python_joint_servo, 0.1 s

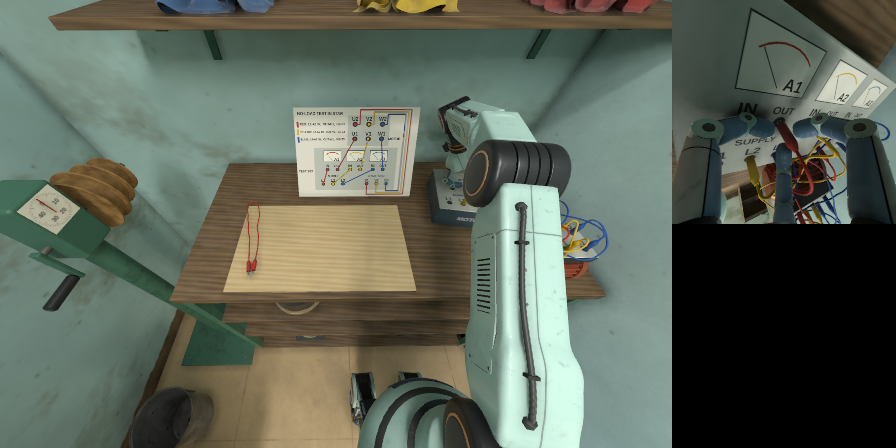R joints 10 50 52 -29 77 106, 602 -235 998, -15 -47 -87, -26 -83 50, 22, tips 0 -20 132, 17 9 132, -17 9 132. Torso joints 279. Base. Camera 47 210 1521, 60 -1 -80, -1 -100 0
arm.servo_j([0.179, 0.871, 0.901, -0.503, 1.346, 1.844])
arm.gripper.move(0.022)
arm.move_thumb(0.000, -0.020, 0.132)
arm.move_index(0.017, 0.009, 0.132)
arm.move_middle(-0.017, 0.009, 0.132)
torso.move(0.279)
base.move(0.000, 0.000, 0.000)

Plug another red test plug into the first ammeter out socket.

arm.servo_j([0.236, 0.839, 0.913, -0.350, 1.304, 1.750])
arm.move_thumb(0.000, -0.019, 0.133)
